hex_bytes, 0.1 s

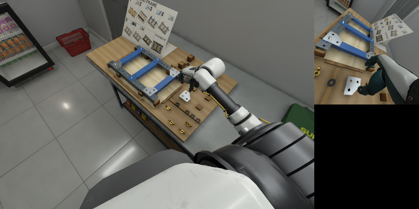R 152 595 507, -1 100 2, -48 -2 88, 69, tips 15 5 125, 24 89 126, 6 88 125, -10 40 66, -21 39 60. Base. Head -26 57. Camera 709, 0 84 54, 100 0 0

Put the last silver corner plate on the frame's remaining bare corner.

81A7A38927FA80371E489800800800800800800800800800800800800800800800800800800800800
